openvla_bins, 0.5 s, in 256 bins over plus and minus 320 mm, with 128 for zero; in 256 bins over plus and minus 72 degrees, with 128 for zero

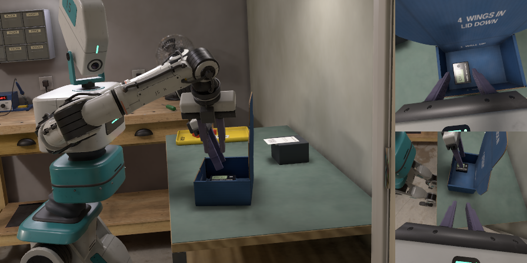R 44 39 1314, 13 72 68, 99 -3 -15, 29. L 71 98 1637, 41 90 16, -14 23 -96, 69. Base. Camera 548, -7 -97 -23

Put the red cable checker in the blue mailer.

128 128 128 128 128 128 58 129 103 160 127 125 129 138 128 128 128
